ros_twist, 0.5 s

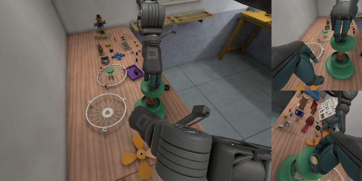R 393 -2 207, 0 -1 -100, 36 93 -1, 32, tips 15 22 125, 24 69 125, 6 70 126, -10 42 56. L 465 134 183, -34 -21 -91, -53 85 0, 27, tips 14 -18 124, 15 -76 125, 6 -43 74, -10 -40 66. Base. Camera 568 296 560, -21 -61 -76, -94 34 -1

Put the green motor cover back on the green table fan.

right_twist: {linear: {x: -0.002, y: 0.004, z: -0.098}, angular: {x: -0.01, y: 0.00, z: 0.01}}
right_gripper: {position: 0.018}
right_thumb: {thumb_x: 0.000, thumb_y: 0.000, thumb_z: 0.000}
right_index: {index_x: 0.000, index_y: 0.000, index_z: 0.000}
right_middle: {middle_x: 0.000, middle_y: 0.000, middle_z: 0.000}
right_ring: {ring_x: 0.000, ring_y: 0.000, ring_z: 0.000}
left_twist: {linear: {x: 0.000, y: 0.000, z: 0.000}, angular: {x: 0.00, y: 0.00, z: 0.00}}
left_gripper: {position: 0.026}
left_thumb: {thumb_x: 0.000, thumb_y: 0.000, thumb_z: 0.000}
left_index: {index_x: 0.000, index_y: 0.000, index_z: 0.000}
left_middle: {middle_x: 0.000, middle_y: 0.000, middle_z: 0.000}
left_ring: {ring_x: 0.000, ring_y: 0.000, ring_z: 0.000}
cmd_vel: {linear: {x: 0.000, y: 0.000}, angular: {z: 0.000}}
